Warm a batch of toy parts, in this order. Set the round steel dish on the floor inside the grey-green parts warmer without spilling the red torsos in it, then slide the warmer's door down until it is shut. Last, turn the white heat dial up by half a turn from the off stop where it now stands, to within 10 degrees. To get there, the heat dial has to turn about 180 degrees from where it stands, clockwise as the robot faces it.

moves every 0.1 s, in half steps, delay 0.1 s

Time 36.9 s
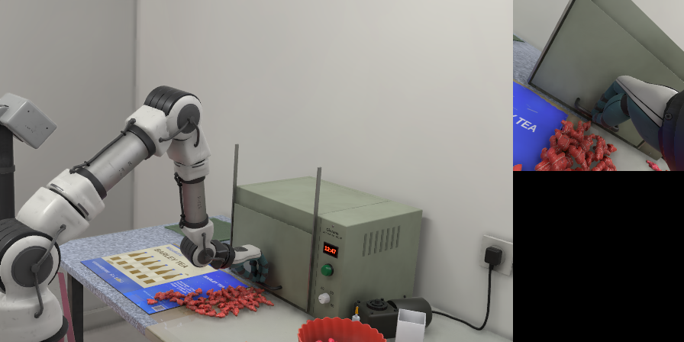C512 R508657644539586532566450555000t514542624i521551626m504548624r488551621e457538576

R500500500
hold
R499502501
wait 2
R497492497
R496480490
R493468479504506499500
R492462466509512497500
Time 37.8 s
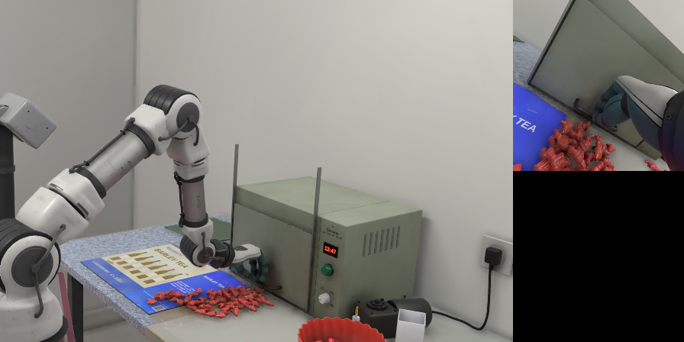C512 R508655643539587532567450555000t514542624i521551626m504549625r488551621e457537575

R491466456511518497500
R491470445514522495500e496486487
R491476442516526493500e497492491
R491478445514526495500
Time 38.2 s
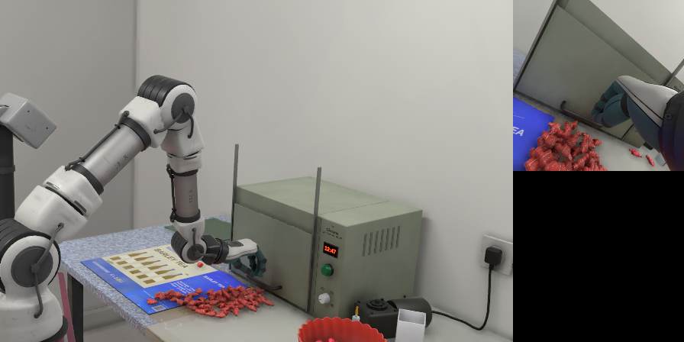C512 R507649634545583534571444543000t514542624i521551626m504549625r488551621e455532572

R491480456513520496500
R492482463510516496500
R495488472507512496500
R496492484506508497500
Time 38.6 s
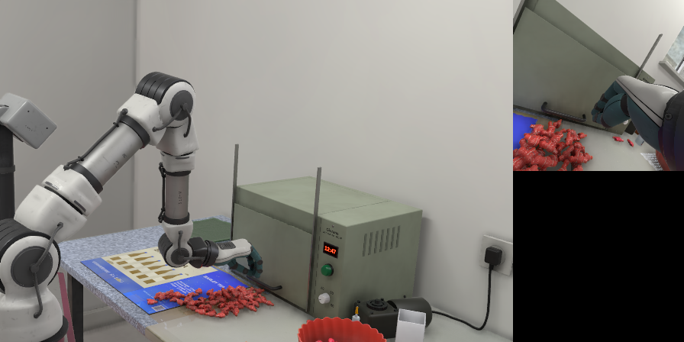C512 R505645624552578534575439526000t514542624i521551626m504549625r488551621e454531571

R497494491
R497496497500502500500
hold
hold
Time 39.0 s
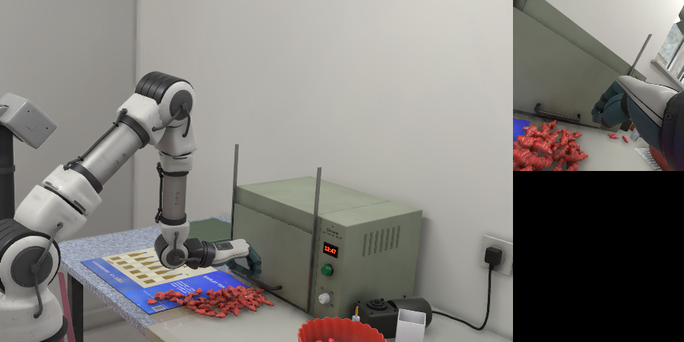C512 R505644622555577534575437521000t514542624i521551626m504549625r488551621e454531571

hold
Rt500497501i500506502m500497497r500499500
Rt499480504i500523504m501490485r502491492
Rt498466503i497537502m502489466r503483472
Rt500459500i496540498m502496458r502488455
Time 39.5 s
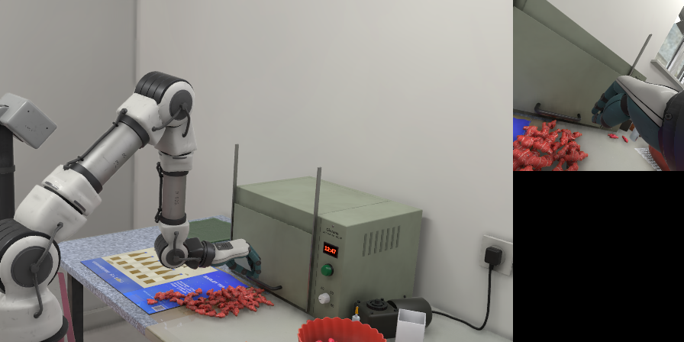C512 R505644622555577534575437522009t514530627i521566629m505542614r489544616e453531571

Rt502465496i496526496m501504469r501499459
Rt502478495i496518495
Rt501489497m500503495
Rt500496499r500502496
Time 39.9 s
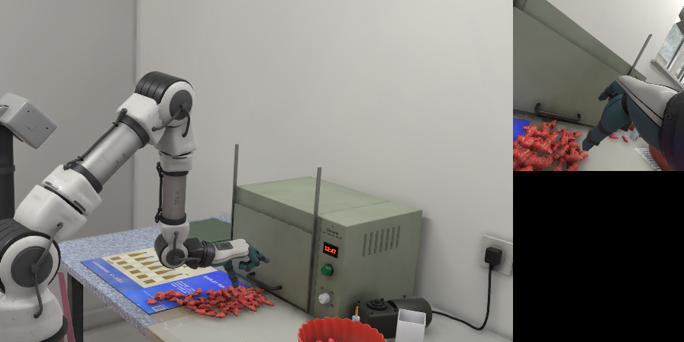C512 R505644622555577534575437522066t515490624i516600626m507543576r491538569e453531571

hold
R503498497501502499500t500513501i500489500
R509500492504506499500t500512501i500488501
R516500485506510497500t500514500i500488500
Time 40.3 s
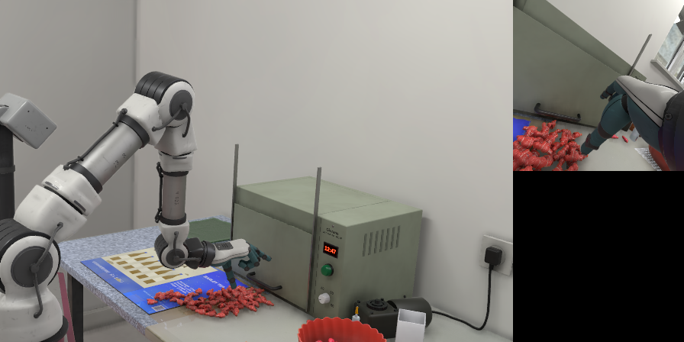C512 R505644622555576534575437521066t515491624i515600625m507544574r491540566e454531571

R524502479510516496500t500512500i500489500
R531504475514522495500t500513500i500488500
R539506471516526493500t500514500i500488500
R540506469516526493500t500512500i500490500
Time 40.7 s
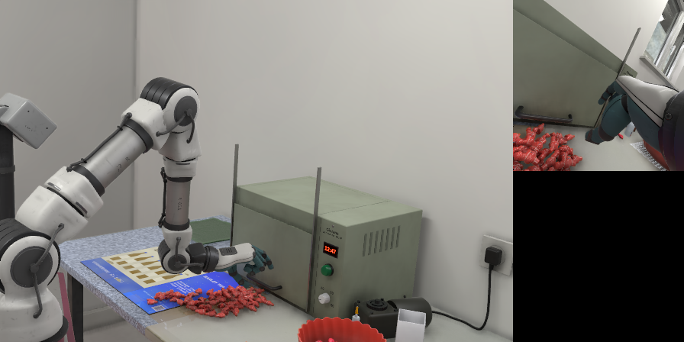C512 R512645617562572532575434505036t515511624i515581626m507544574r491540566e458536573

R541506468517526495500t500508499i500492499m500500499r499500499
R541504468517526495500t500499500i500497500m499500500r499500500
R541506468516528493500t500499500i500499500
R541504468516528493500t501514498i502484497m500500499r500500499
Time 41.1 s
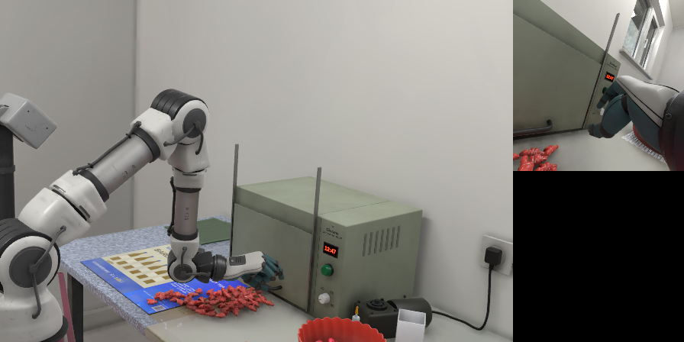C512 R521646610570566528571431483024t515519624i515573625m506543574r490540566e463542574

R540506469517526495500t500502500i500499500m500500501r501500500
R543506470518526493500t499499501m500500501
R543506470517528492500i499508501r500500501
R540504472516526493500t500498500
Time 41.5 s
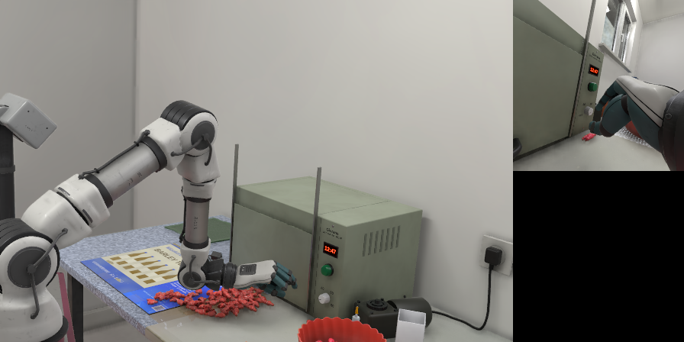C512 R530648604577560522564432464018t515523624i516569625m506543574r490540566e467546574

R540504475514524495500
R540504484513520496500e526526492
R537506495510516496500e523528495
R532506505506510497500
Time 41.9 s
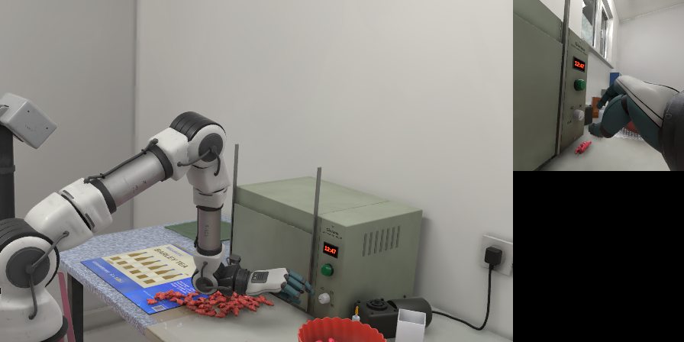C512 R539649598582555514553434446021t515521624i515572625m506543575r490540566e472552573

R531506512504506499500
R528504515
R525504517
R520504517
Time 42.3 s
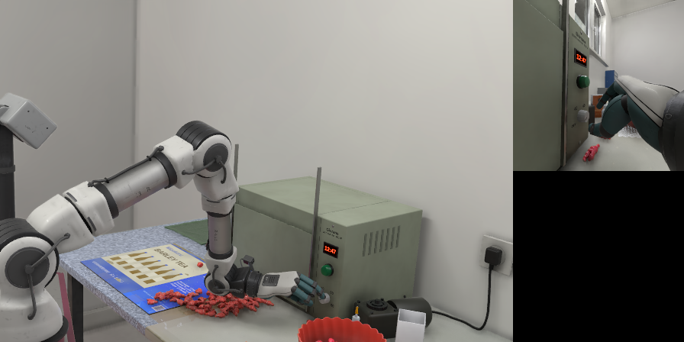C512 R546651600584553512549436441022t515521624i515572625m506543575r490540566e474557573

R517504517500500500500
R514500514
hold
hold
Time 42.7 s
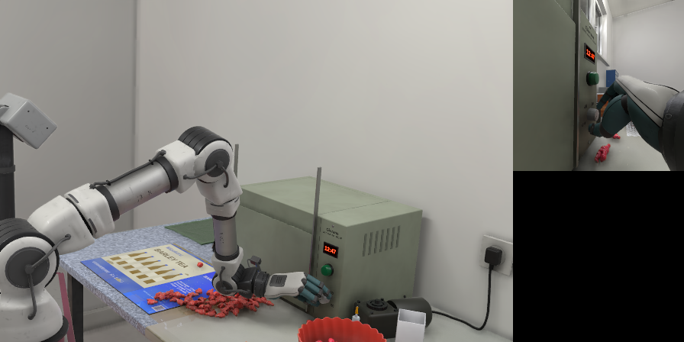C512 R550652604584553512549436441022t515521624i515572625m506543575r490540566e475560574

R499498499t500505500i500497500
Ri500496500
hold
Rt500504500i500496500
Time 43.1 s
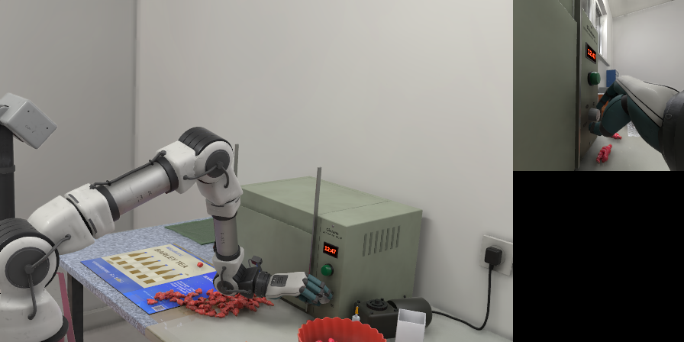C512 R551653604584553512549436441017t515525624i516570625m506543574r490540566e475560574

hold
Rt500503500i500496500
Rt500503500i500496500
Rt500499500i500496500
Ri500496500
